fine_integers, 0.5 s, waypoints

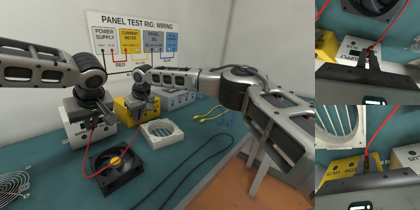R 630 -155 52, 29 8 -95, -28 96 0, 10. L 544 16 111, 48 14 -87, -29 96 0, 11. Base. Head -23 24. Camera 125 -36 343, 84 -36 -41, -39 -92 0
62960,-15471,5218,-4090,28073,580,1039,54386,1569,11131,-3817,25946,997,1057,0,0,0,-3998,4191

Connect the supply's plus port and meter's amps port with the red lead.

64385,-15019,5228,-4092,28041,589,0,54391,1560,11114,-3818,25948,995,37,0,-2,0,-3997,4194
